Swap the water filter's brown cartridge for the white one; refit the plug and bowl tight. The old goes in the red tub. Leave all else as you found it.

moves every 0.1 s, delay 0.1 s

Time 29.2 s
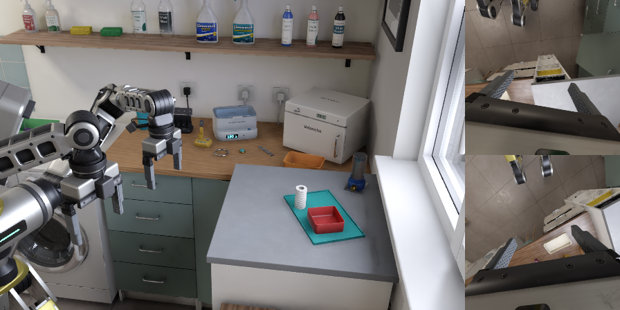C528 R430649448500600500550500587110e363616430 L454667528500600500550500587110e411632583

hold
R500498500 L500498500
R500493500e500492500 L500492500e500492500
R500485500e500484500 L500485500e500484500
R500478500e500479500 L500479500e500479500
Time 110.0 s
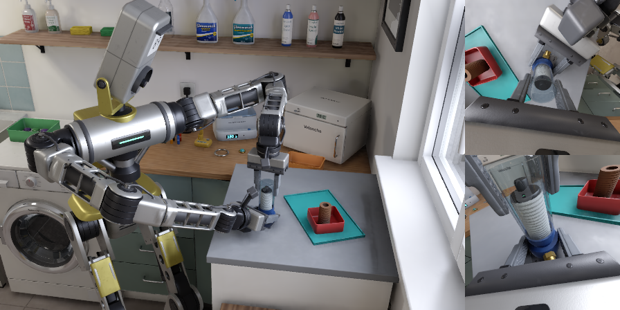C528 R527711549562539568574500433058e433659486 L525692547500600500408500540046e534634619

Le500498501
hold
hold
L500502500500509500500
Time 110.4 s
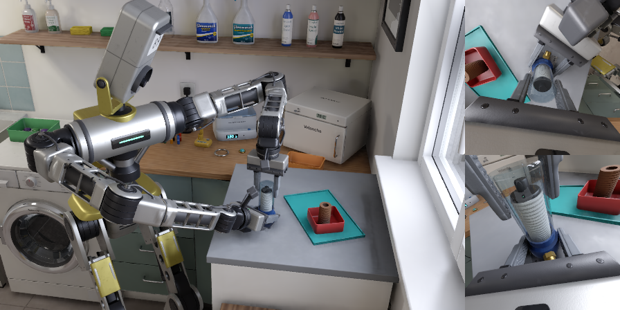C528 R527711549562539568574500433058e433659486 L525692547500600500408500540046e534633619

L500502500500519500500
L500502501500534500500
L500502500500547500500
L500502500500554500500
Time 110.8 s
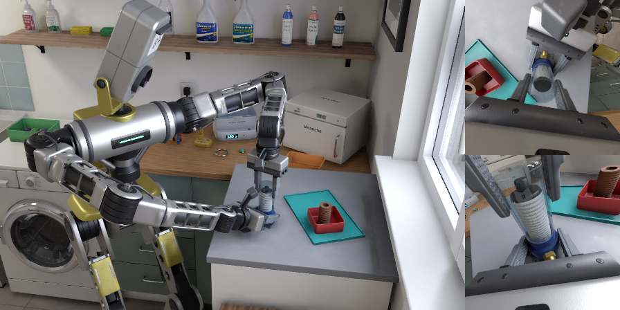C528 R527711549562539568574500433058e433659486 L525692547500600500428500570046e534633619

L501502500500556500500
L501502500500556500500
L501503500500556500500e501505500
L501503500500556500500
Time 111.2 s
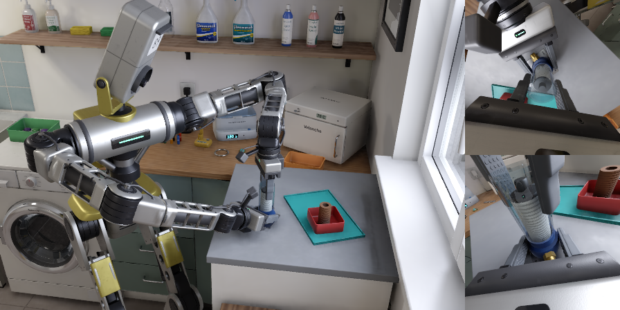C528 R527711549562539568574500433058e433659486 L525692547500600500490500600046e534633619

L501503500500555500500
L501503500500555499500
L501503500500556499500
L501503499500556499500
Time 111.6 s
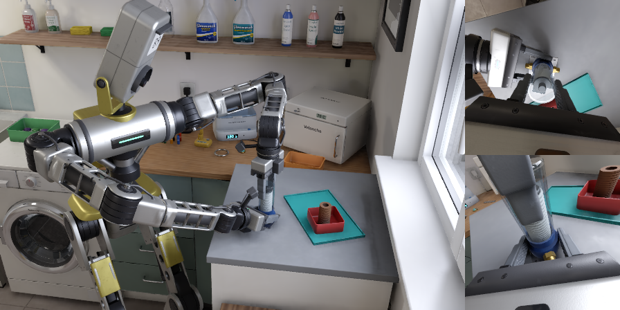C528 R527711549562539568574500433058e433659486 L525693547500600500564500576046e534634619

L501503499500556499500
L501503499500556499500
L501503499500556499500
L500503499500555499500
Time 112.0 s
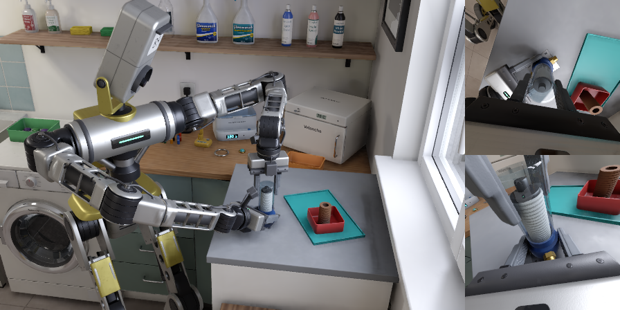C528 R527711549562539568574500433058e433659486 L525693547500600500600500506046e534633619

L500503499500555499500
L500503499500556499500
L500503499499556499500e500504500
L500503499499556500500
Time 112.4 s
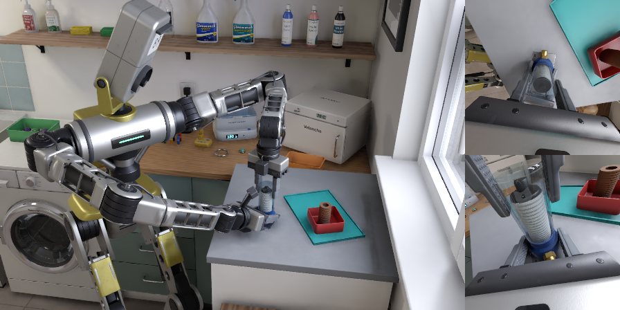C528 R527711549562539568574500433058e433659486 L525693547500600501574501433046e534633619

L500503499499556500500
L499503500499556500500
L499503500499556500500
L499503500499556500500
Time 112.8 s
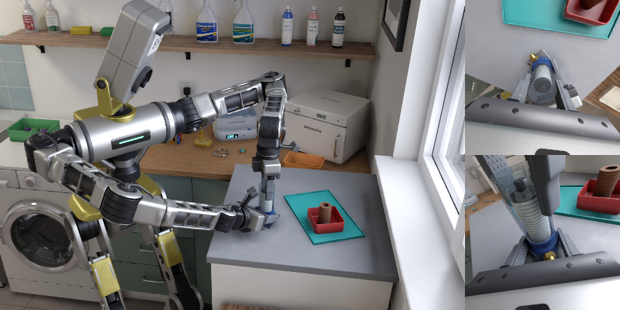C528 R527711549562539568574500433058e433659485 L526693547500600501503501400046e534633619

L499503500499555500500
L499503500499555500500
L499503500500556500500
L500503501500556500500
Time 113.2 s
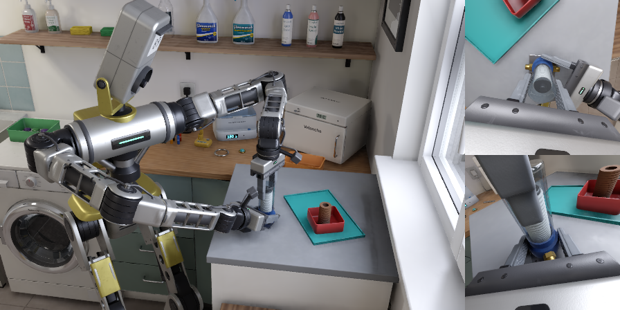C528 R527711549562539568574500433058e433659485 L526693547500600500430501428046e534633618

L500503501500554500500
L500503501500542500500
L500503501500527500500
L500503501500514500500
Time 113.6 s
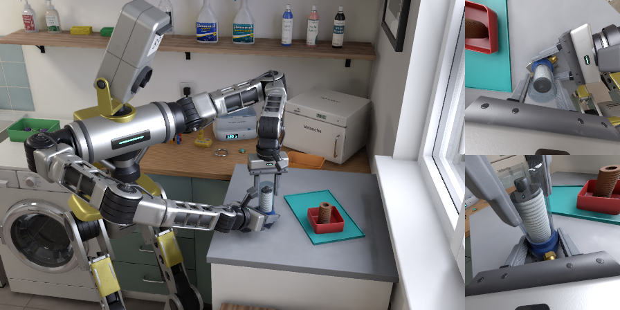C528 R527711549562539568574500433058e433659485 L525693547500600500400501493046e534632618

Le501505501
hold
hold
hold
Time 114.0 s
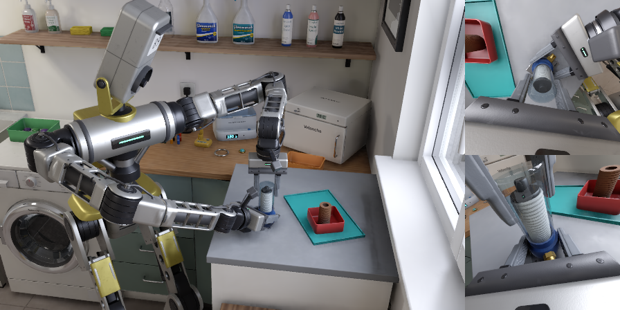C528 R527711549562539568574500433058e433659485 L525693547500600500400500505046e534633618

L500500500
hold
hold
hold
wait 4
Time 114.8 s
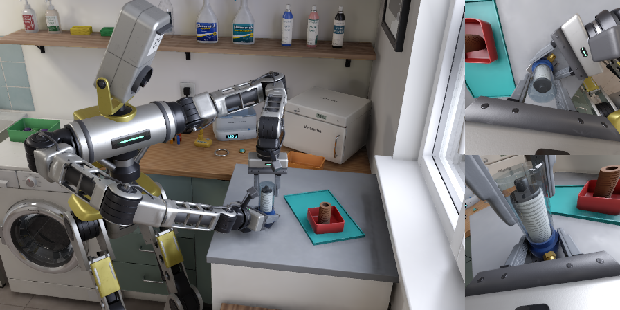C528 R527711549562539568574500433058e433659485 L525693547500600500400500505046e534633619

L500500500500500500514
hold
hold
hold
hold
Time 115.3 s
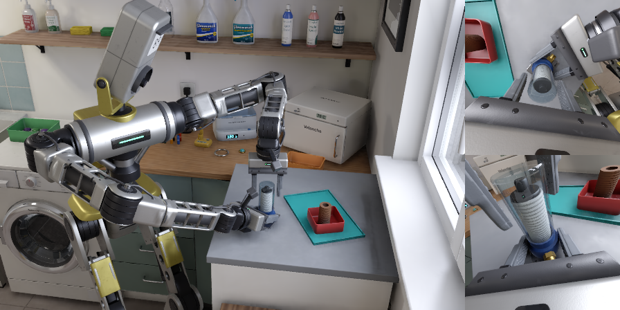C528 R527711549562539568574500433058e433659486 L525693547500600500400500505060e534633619

L500500500500495500500
L500501500500487500500
L500501500500473500500
L500500501500458500500
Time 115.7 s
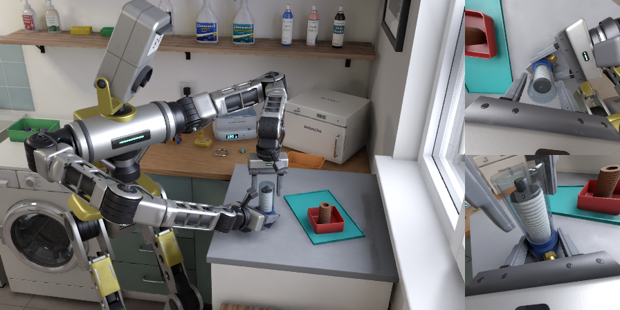C528 R527711549562539568574500433058e433659486 L525693547500600500400500492060e534633618

L500500501500448500500
L500500500499445500500e500502501
L500500500499445500500
L500500500500445500500
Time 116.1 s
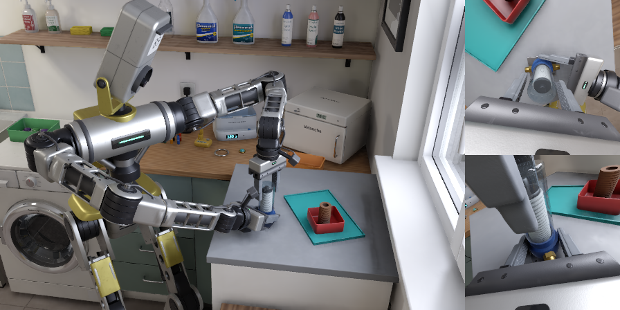C528 R527711549562539568574500433058e433659486 L526693547500600500433500426060e534633619

L500500500500445500500
L500500500500445500500
L500500500500445500500e500500500
L500500500500445500500
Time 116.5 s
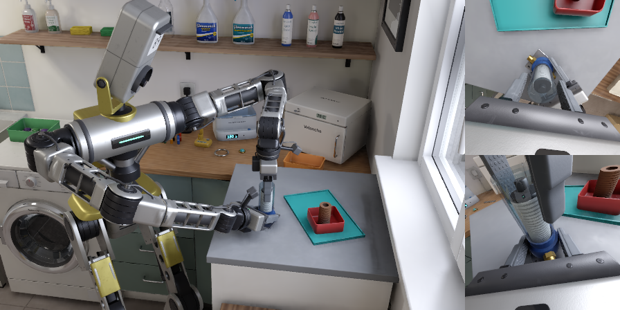C528 R527711549562539568574500433058e433659486 L525693547500600500506500400060e534632619

L500500500500444501500
L500500500500444500500
L500500500500445500500e500500500
L499500500500445500500
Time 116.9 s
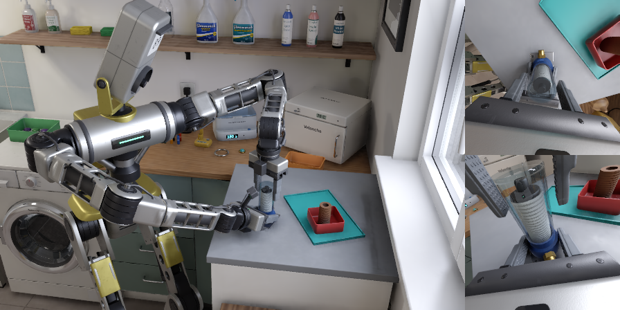C528 R527711549562539568574500433058e433659486 L526693547500600500577500436060e534631619

L500500500500445500500
L500500500500445500500
L500500500500445500500e501502501
L500500500500445500500
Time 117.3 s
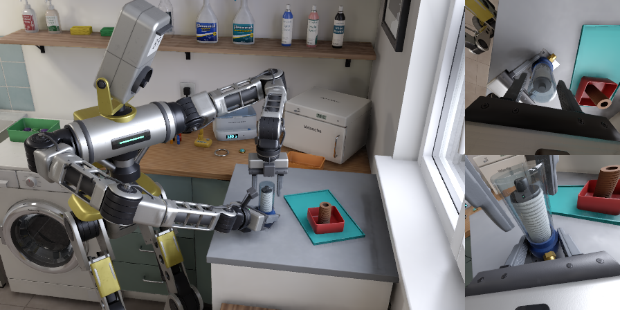C528 R527711549562539568574500433058e433659486 L525693547500600500599500511060e534631618

L500500500500445500500
L500500500500445500500
L500500500500445500500
L500500500500445500500
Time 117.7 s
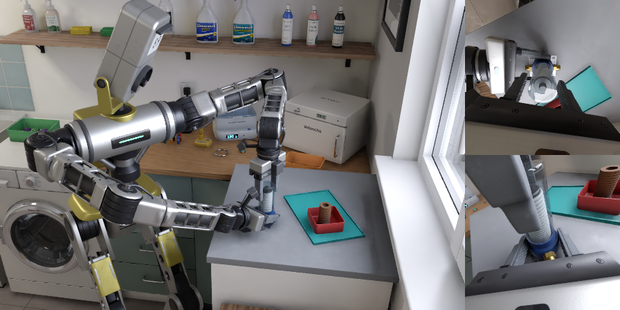C528 R527711549562539568574500433058e433659486 L525693547500600500561500579060e534630618

L500500500499444500500e499500501
L500500500499444500500
L500500500500445500500
L500499500500445500500e500499499
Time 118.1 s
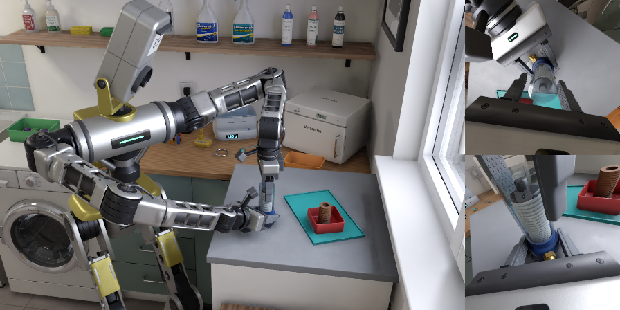C528 R527711549562539568574500433058e433659486 L526693547500600500485500599060e534630619

L500500500500445500500
L500500501500445500500
L500500500500452500500
L500500500500462500500
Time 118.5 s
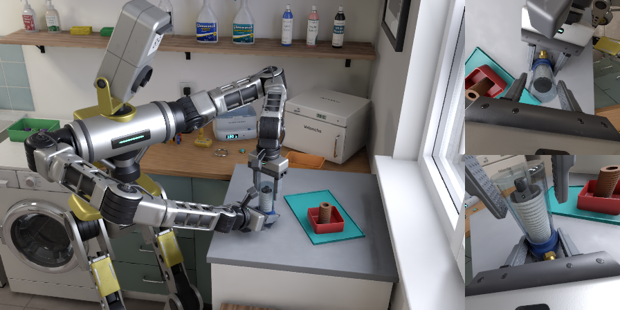C528 R527711549562539568574500433058e433659486 L526693547500600500419500558060e533629618

L500500500500476500500e500501501
hold
L500500500500498500500
L500500500500500500474
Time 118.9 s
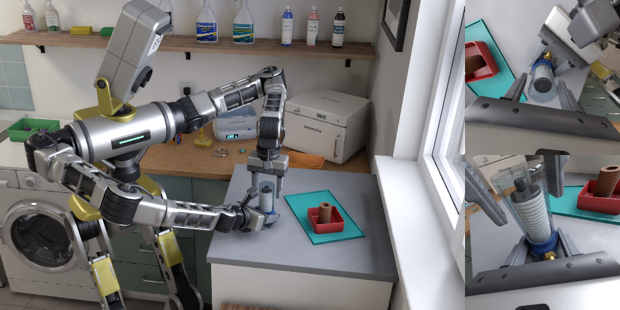C528 R527711549562539568574500433058e433659485 L526693547500600500405500533060e533628618

hold
hold
hold
hold
hold
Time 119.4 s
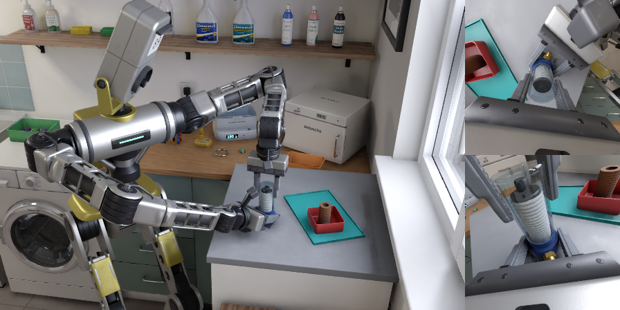C528 R527711549562539568574500433058e433659486 L525693547500600500405500532046e533628618

L500500500500508500500
L500500500500519500500
L500501500500533500500
L500501500500545500500
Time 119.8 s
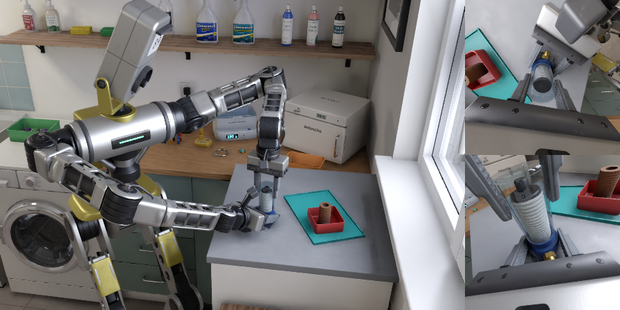C528 R527711549562539568574500433058e433659486 L525693547500600500413500549046e533628618

L500501500500551500500e501504501
L500500500500552500500
L500501500500552500500
L500500500500552500500
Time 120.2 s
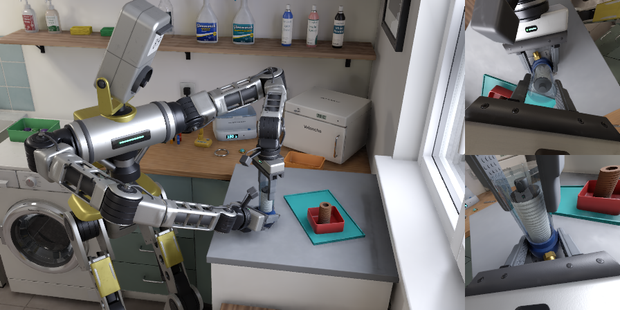C528 R527711549562539568574500433058e433659486 L525693547500600500468500595046e533629618

L500500500500552500500
L500500499500553500500e501503500
L500500499500553500500
L500500499500552500500
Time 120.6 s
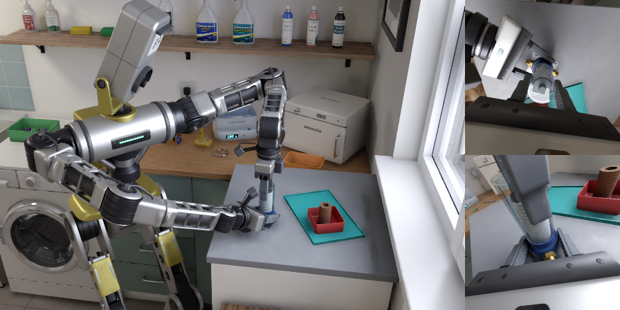C528 R527711549562539568574500433058e433659485 L525693547500600500543500590046e534630619

L500500499500552500500
L500500499500552500500e501503500
L500500499500552500500
L500500499500552500500
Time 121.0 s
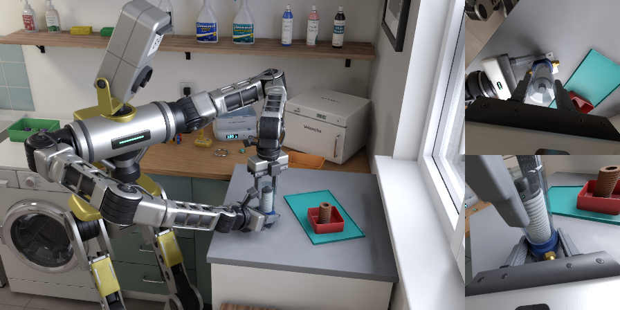C528 R527711549562539568574500433058e433659485 L525693547500600500593500536046e534631619

L500500499500553500500
L500500499500553500500
L500500500500552500500e501504501
L500500500500552500500
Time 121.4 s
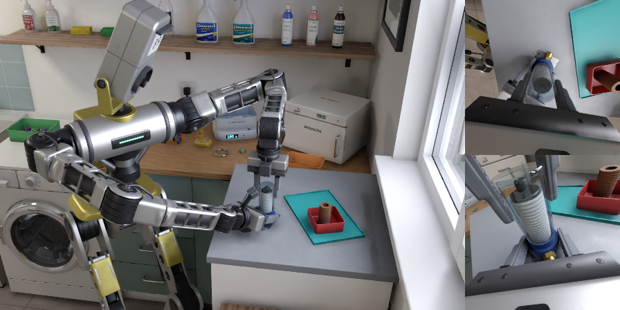C528 R527711549562539568574500433058e433659485 L526693547500600500592500461046e534631618

L500500500500552500500
L499500499500552500500
L499500500500552500500
L499500500500551500500
